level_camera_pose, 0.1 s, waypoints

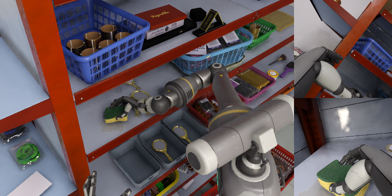R -120 840 821, -76 60 -26, -46 -21 86, 45, tips 14 9 105, 18 66 105, 3 66 106, -11 64 103, -24 60 92. L -82 651 377, 33 1 95, 91 28 -32, 81, tips 13 10 103, 18 -89 104, 3 -89 105, -11 -90 102, -24 -88 86. Camera 1976, 1 68 73, 100 -2 0
R470710455424560474454479586045t500500500i500500500m500500500r500500500l500500500 L479663344533501595591528468081t500500500i500500500m500500500r500500500l500500500

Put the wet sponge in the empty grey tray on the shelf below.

R471706455424560475454479587029t499507500i500497500m500497499r500498499l500499500 L480659344533501595591527468081
